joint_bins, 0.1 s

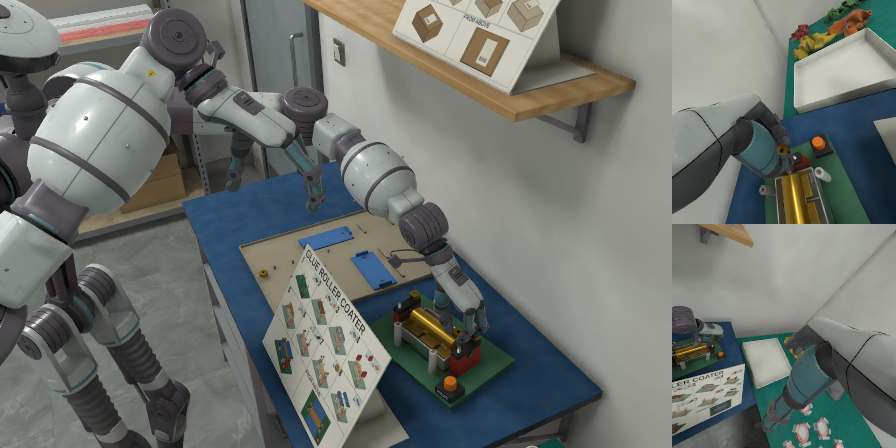R joints 105 38 -60 109 70 -106 61, 637 -106 646, 0 0 -100, 100 0 0, 119, tips 21 -14 152, 30 130 154, 6 130 155. L joints 88 36 -97 70 75 -39 19, 880 189 150, 0 0 -100, -92 38 0, 16, tips 22 -40 153, 30 -75 154, 6 -77 154. Torso joints 561. Base. Camera 1058 -808 1118, -34 76 -56, 92 38 -6

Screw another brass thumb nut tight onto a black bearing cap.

128 128 128 128 128 128 128 255 128 128 128 128 128 128 128 128 128 127 127 127 126 130 130 126 2 128 128 128 128 128 128 128 128 128 128 128 128 128
